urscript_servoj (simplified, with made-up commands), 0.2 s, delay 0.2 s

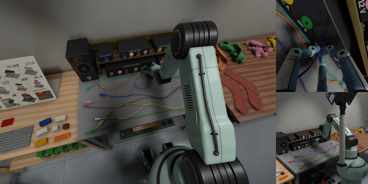R joints 8 47 110 -7 -44 64, 633 -81 49, 85 -5 -52, 21 -88 42, 7, tips 0 -13 145, 5 3 145, -12 9 146. Torso joints 260. Base. Head -15 58. Camera 38 192 714, 51 -14 -85, -26 -97 0
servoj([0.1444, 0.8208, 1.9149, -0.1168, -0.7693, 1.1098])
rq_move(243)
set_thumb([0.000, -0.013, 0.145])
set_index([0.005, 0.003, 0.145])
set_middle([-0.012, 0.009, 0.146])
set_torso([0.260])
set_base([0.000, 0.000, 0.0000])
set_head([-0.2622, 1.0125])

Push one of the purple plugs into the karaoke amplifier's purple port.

servoj([0.1408, 0.8364, 1.8708, -0.1149, -0.7423, 1.1119])
rq_move(255)
set_thumb([-0.001, 0.003, 0.137])
set_index([-0.010, -0.007, 0.134])
set_middle([0.008, -0.004, 0.133])
set_head([-0.2598, 1.0110])
